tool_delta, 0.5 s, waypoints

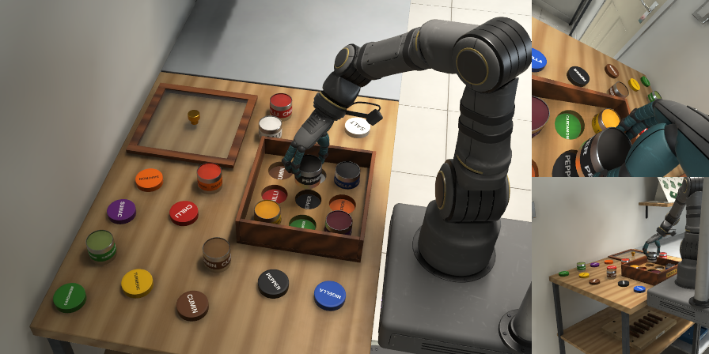R 76 947 951, -1 100 0, -84 -1 -55, 45, tips 12 8 105, 18 66 105, 3 66 105. Base. Camera 1887, 0 72 70, 100 1 0

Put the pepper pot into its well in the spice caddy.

R501496505500501499485t503522496i499486498m501493499 B500500500
